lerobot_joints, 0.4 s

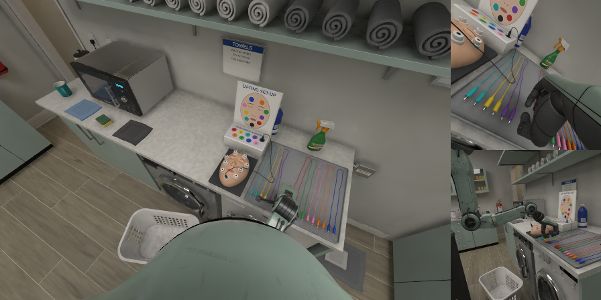R joints 33 -8 110 5 -63 -8, 477 -209 54, 4 -1 -100, 90 -43 4, 4, tips 22 40 129, 24 74 131, 8 52 89, -13 49 80. Torso joints 839. Base. Camera 104 8 911, 60 7 -80, 11 -99 0
{"j1.pos": 32.5, "j2.pos": -8.5, "j3.pos": 110.4, "j4.pos": 5.3, "j5.pos": -63.1, "j6.pos": -7.5, "grip.pos": 4, "thumb_x.pos": 21.9, "thumb_y.pos": 39.5, "thumb_z.pos": 128.7, "index_x.pos": 24.0, "index_y.pos": 73.8, "index_z.pos": 131.1, "middle_x.pos": 8.3, "middle_y.pos": 52.0, "middle_z.pos": 89.4, "ring_x.pos": -13.3, "ring_y.pos": 48.7, "ring_z.pos": 79.7, "t1.pos": 839.0, "forward.pos": 0.0, "left.pos": 0.0, "turn_left.pos": 0.0}

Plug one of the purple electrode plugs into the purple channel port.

{"j1.pos": 31.4, "j2.pos": -8.6, "j3.pos": 107.9, "j4.pos": 4.7, "j5.pos": -60.3, "j6.pos": -6.6, "grip.pos": 11, "thumb_x.pos": 21.9, "thumb_y.pos": 32.5, "thumb_z.pos": 128.7, "index_x.pos": 23.0, "index_y.pos": 79.8, "index_z.pos": 130.1, "middle_x.pos": 8.3, "middle_y.pos": 52.1, "middle_z.pos": 89.6, "ring_x.pos": -13.3, "ring_y.pos": 49.0, "ring_z.pos": 79.0, "t1.pos": 839.0, "forward.pos": 0.0, "left.pos": 0.0, "turn_left.pos": 0.0}
